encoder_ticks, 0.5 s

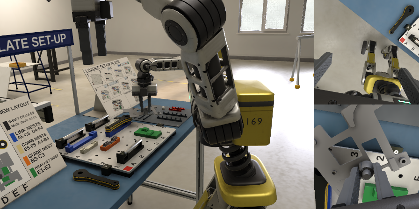R joints 73 95 -68 126 -86 94 -58, 300 -392 964, 0 -1 -100, -100 3 0, 23. L joints -14 147 52 80 -34 114 -143, 334 226 1313, 0 0 -100, 0 -100 0, 110. Torso joints 389. Base. Camera 150 864 1403, 7 -95 -31, -100 -6 -4
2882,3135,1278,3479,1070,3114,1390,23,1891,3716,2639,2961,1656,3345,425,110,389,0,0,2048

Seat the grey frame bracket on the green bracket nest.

2894,2937,1287,3596,1062,3159,2058,13,1891,3716,2639,2961,1656,3345,425,110,389,0,0,2048
